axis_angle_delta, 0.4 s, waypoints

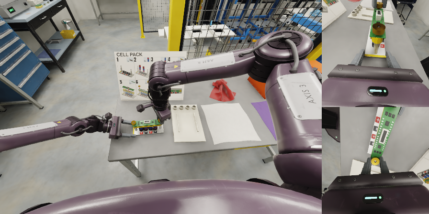R 445 -35 96, 0 0 -100, 93 36 0, 23. L 445 115 16, 0 -89 -45, -100 -1 0, 64. Base. Head -6 53. Camera 131 -5 623, 60 -6 -80, -10 -100 0

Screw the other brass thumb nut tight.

right position: 0.0 -0.1 0.0; rotation: 0.00 0.00 -1.00 44.1; gripper: 0.0
left position: 0.0 0.0 0.0; rotation: 0.60 -0.03 0.80 0.3; gripper: 5.4
base: 0.0 0.0 0.0
